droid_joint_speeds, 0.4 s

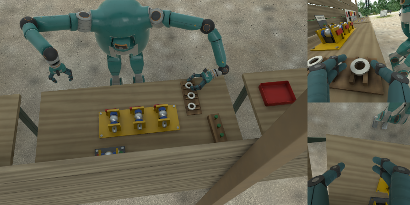R joints 120 99 -86 109 110 -95 -65, 424 -373 204, 0 0 -100, -19 98 0, 66, tips 0 -42 146, 12 41 147, -12 41 147. L joints 82 91 -115 68 17 85 124, 430 425 43, 18 -93 -32, -98 -13 -18, 57, tips 0 37 146, 12 -37 146, -12 -37 147. Torso joints 437. Base. Camera 1388 30 1558, -48 8 -87, 12 99 2

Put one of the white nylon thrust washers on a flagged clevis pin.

[0.00, 0.00, 0.00, 0.00, 0.00, 0.00, 0.00, 0.48, 0.000, 0.000, 0.000, 0.000, 0.000, 0.000, 0.000, 0.000, 0.000, -0.03, -0.07, 0.00, -0.05, 0.01, 0.02, -0.03, 0.54, 0.000, 0.000, 0.000, 0.000, 0.000, 0.000, 0.000, 0.000, 0.000, 0.000, 0.000, 0.000, 0.000]
